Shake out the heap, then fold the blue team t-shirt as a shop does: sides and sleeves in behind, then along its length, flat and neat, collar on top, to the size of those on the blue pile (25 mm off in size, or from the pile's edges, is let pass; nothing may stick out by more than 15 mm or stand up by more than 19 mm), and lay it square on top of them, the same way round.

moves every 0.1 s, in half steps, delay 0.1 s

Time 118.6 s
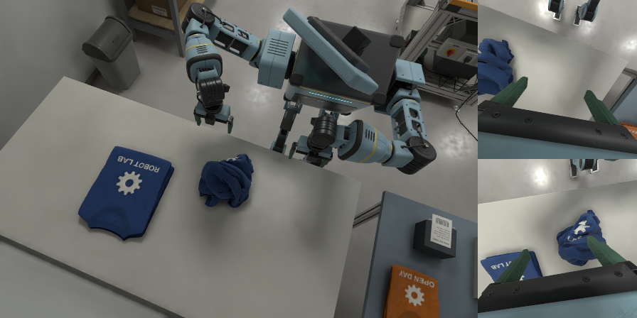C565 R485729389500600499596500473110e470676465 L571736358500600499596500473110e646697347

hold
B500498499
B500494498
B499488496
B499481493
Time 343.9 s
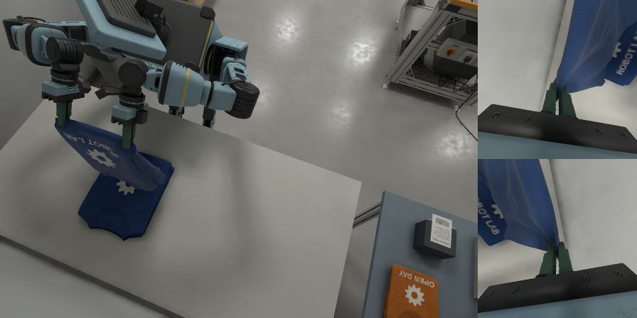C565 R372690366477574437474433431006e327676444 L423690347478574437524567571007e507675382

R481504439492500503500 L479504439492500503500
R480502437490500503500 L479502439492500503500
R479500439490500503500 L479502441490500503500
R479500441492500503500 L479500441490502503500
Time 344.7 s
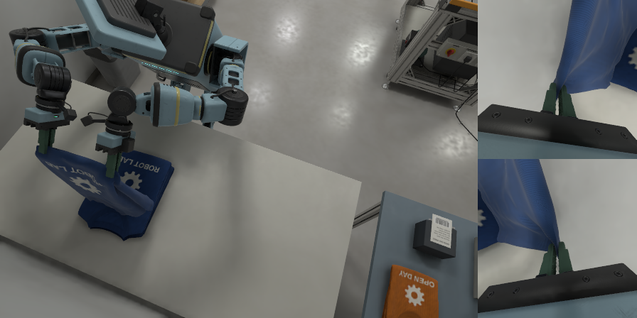C565 R363690341474565429477424439006e332681436 L415691322476565428521576562007e499680378

R481504443492500503500 L481504445490500503500
R480504447492500503500 L482506447492500503500
R482506447490500503500 L484506448492500503500
R482504449490500503500 L482506449492500503500
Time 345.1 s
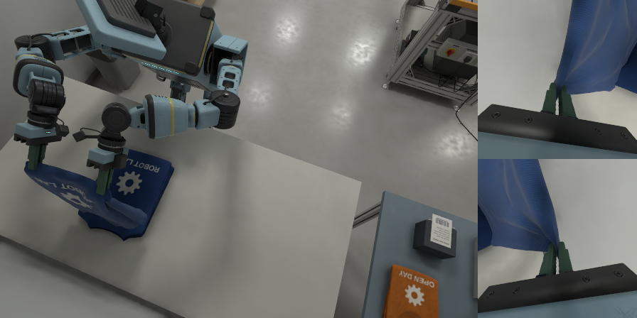C565 R359692328472560425479420444006e336683431 L411692310474560424519580557007e493683377

R482506449492500503500 L482506449490500503500
R482506449492500503500 L482506447490500503500
R484504450492500503500 L482506447492500503500
R482504447490500503500 L482506449492500503500
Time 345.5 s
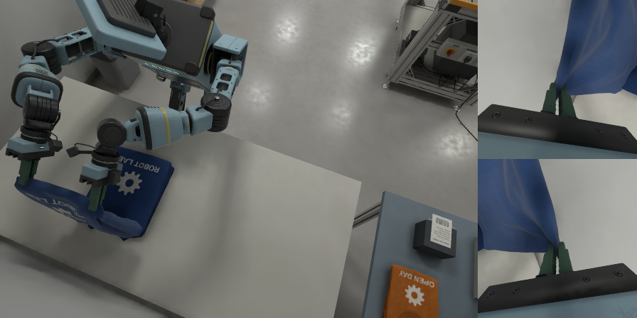C565 R355693317471555422481416449006e341687427 L407693299473554420518584551007e486686377

R482504447490500503500 L480506449492502503500
R484506452492500503500 L482506451492500503500
R490516467494500503500 L488518466494500503500
R494528481 L492528481494500501500
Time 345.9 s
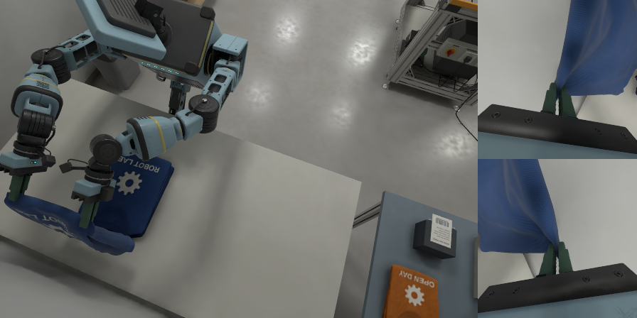C565 R351695306470550419482413454006e349690422 L403695288472550418516587547007e477690378

R496532487496500501500 L496532485
R497534488 L495534489498500502500
R499532496 L499532496
R501528504 L503530504500500500500
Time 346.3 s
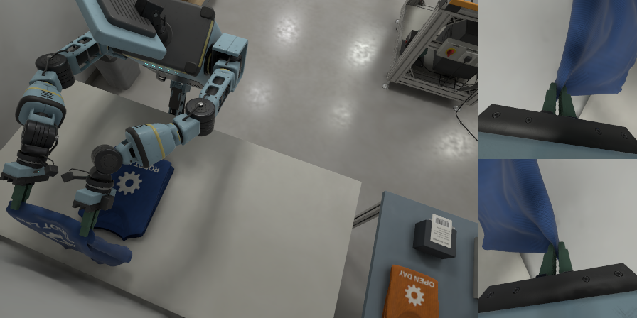C565 R350701302469547417483412456006e350694420 L401701284472547417515588545007e475694377

R501526508502500500500 L505526509
R503526510 L503524510502500498500
R506524513502498498500 L504522515504500499500
R506522519502500498500 L506520519
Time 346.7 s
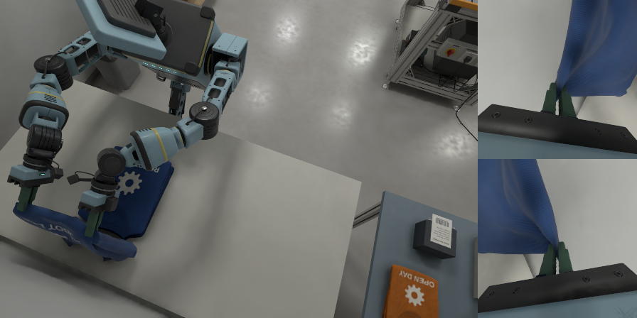C565 R350707303469548418483412455006e346696421 L402707285472548417516588545007e479696375

R505518523502500498500 L507518521502500500500
R507518523502500498500 L509516523502500498500
R507518523504500499500 L509518523504500499500e523496497
R507518523 L507516523e524492499
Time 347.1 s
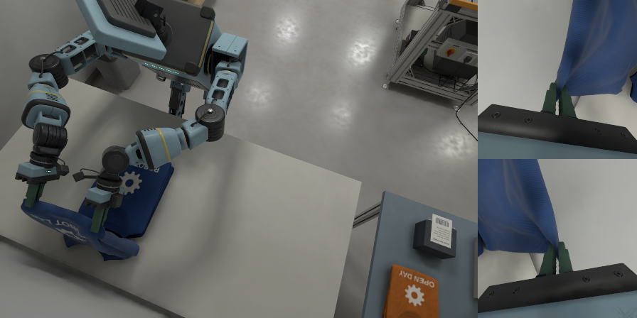C565 R352711308470550419483413453006e341697424 L404711290472550418516587547007e484697374

R511512528502500498500 L509512527504500499500e524496499
R510508531504500499500e480490514 L512506532504500499500
R512506536504500499500 L512506536504500499500
R512504536504500499500 L514504536504500499500
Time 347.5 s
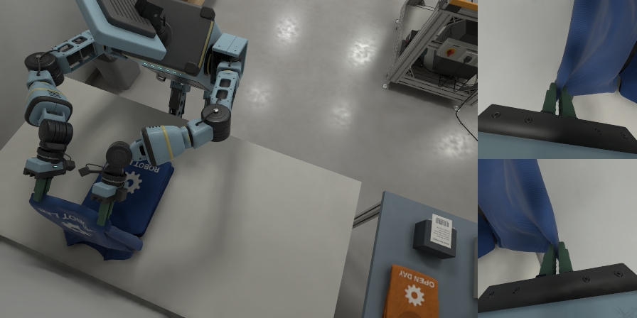C565 R354715314471552420482415451006e336697426 L405715296473553419517585550007e489696373

R514508536504500499500 L512508536504500499500
R512504534504500499500 L512506534504500499500
R512506536504500497500 L512506536504500499500
R510506533504500497500 L512504534504500499500
